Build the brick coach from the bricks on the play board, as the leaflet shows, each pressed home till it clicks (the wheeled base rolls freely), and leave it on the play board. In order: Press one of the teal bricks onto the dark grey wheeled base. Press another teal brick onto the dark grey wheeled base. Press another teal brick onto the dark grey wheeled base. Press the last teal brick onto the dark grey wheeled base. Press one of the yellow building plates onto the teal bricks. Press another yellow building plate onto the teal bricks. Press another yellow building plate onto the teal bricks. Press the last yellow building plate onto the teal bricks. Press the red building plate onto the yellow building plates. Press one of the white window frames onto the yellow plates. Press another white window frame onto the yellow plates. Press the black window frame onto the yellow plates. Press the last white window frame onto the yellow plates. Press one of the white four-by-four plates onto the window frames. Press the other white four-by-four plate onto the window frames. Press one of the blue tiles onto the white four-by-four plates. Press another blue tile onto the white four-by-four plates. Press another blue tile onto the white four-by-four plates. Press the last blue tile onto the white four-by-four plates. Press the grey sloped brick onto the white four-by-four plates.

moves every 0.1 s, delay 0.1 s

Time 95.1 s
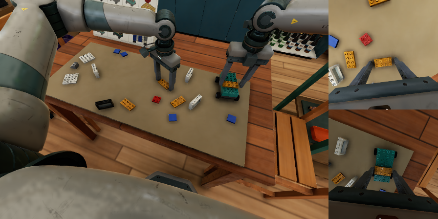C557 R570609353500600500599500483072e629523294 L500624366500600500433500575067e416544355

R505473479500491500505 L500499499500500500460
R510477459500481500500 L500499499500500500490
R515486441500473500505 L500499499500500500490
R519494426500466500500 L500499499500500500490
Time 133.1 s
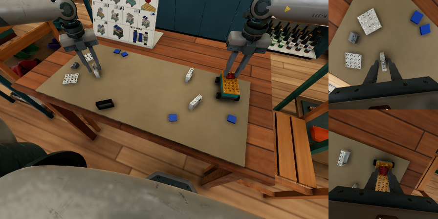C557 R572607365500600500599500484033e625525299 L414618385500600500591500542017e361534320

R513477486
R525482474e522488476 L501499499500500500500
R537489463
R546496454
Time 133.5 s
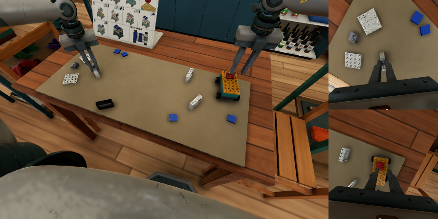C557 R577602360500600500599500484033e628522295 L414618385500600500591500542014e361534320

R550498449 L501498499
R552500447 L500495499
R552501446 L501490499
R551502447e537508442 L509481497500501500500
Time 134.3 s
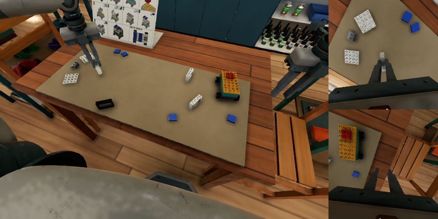C557 R608602329500600501599500484033e655525258 L425608384500600500592500538014e365529324

R508500492 L585463484500510500500
L588463483500510500500
L589464483499510500500
L589467482499510499500e562470533
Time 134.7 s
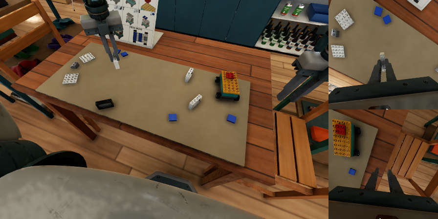C557 R610602327500600500599500484033e656525256 L452596379499600500596501528014e380519334

L589472483500510499500e566472531
L589480483500510499500e570476529
L589487483500510499500e573483528
L589494483500510499500e576488525
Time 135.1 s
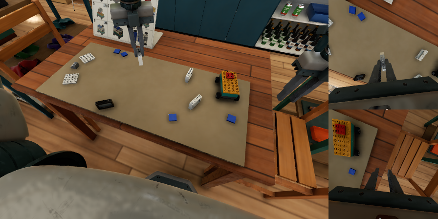C557 R610602327500600500599500484033e655525256 L481589373499600500599501517014e402510344

L589498483500510499500e579492522
L589500483500510499500e580495518
L589499483500510499500
L589499483500510499500
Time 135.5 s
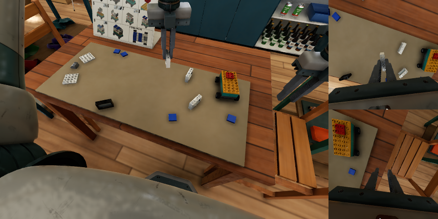C557 R610602327500600500599500484033e655525256 L509588368499600500600501506014e428508350

L588500483500510499500
L588504483501511499500e586508501
R499499499 L588509483501511499500e586512496
L586520483501510499500e586519493
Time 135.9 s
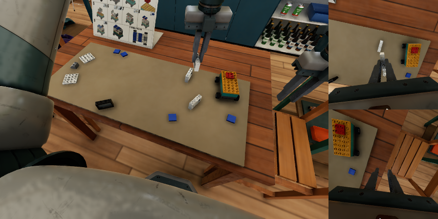C557 R609602327500600500599500484033e655525256 L538590363499600499600501494014e455510351

L581528485501509499500e581526490
L565530488501507499500
L547524492501506499500
L526514495
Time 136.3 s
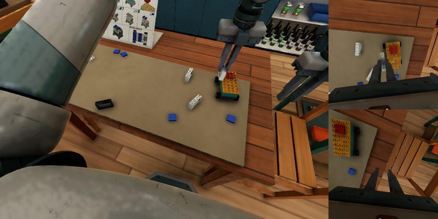C557 R609602327500600500599500484033e655525256 L561598359499600500599501485014e478517348

hold
hold
hold
hold
hold
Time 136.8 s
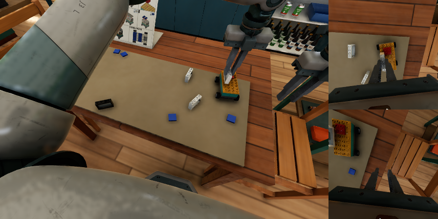C557 R609602327500600500599500484033e655525256 L564600358500600500599500484014e481518347

hold
L497499500
R498499499 L496499500
R497499500
L497499500
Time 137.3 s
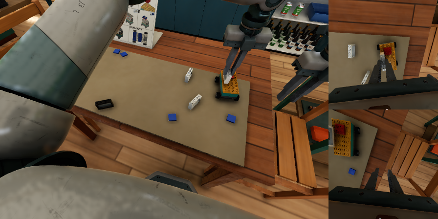C557 R609602327500600500599500483033e655525256 L564600358500600500599500484014e480518347

hold
hold
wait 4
L499503499
L499505498
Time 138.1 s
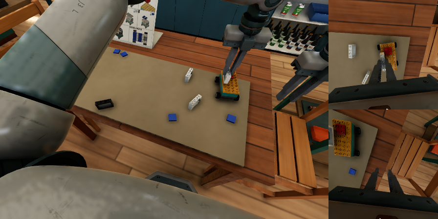C557 R609602327500600500599500484033e655525256 L564600358500600500599500484014e480519347

L499506498
L499504498
L499502499
L500501499
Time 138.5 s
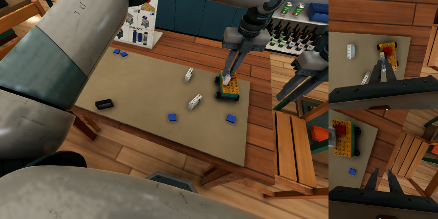C557 R609602327500600500599500484033e655525256 L564602358500600500599500484014e480520348

L500501499
L500502499
L499505499
L499508499
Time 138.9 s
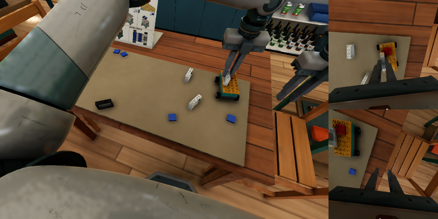C557 R609602327500600500599500484033e655525256 L564603358500600500599500484014e481520348

R499499499 L499511499
L499513499
L499511499
hold
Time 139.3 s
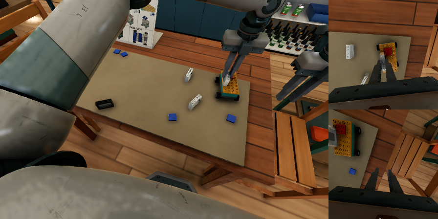C557 R609602327500600500599500484033e655525257 L564604359500600500599500484014e481521348

L499506499
L499501500
L499500499
L499499499
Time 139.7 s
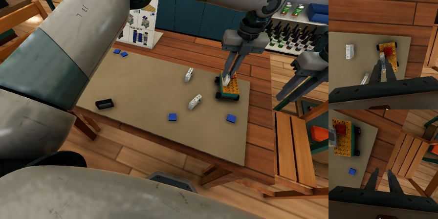C557 R609602327500600500599500484033e655525256 L564603358500600500599500484014e481521348

hold
hold
hold
hold
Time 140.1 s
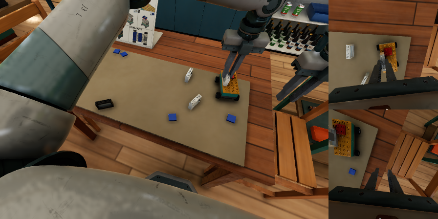C557 R609602327500600500599500484033e655525256 L564603358500600500599500484014e480521348

hold
hold
L499499499500500500510
hold
hold
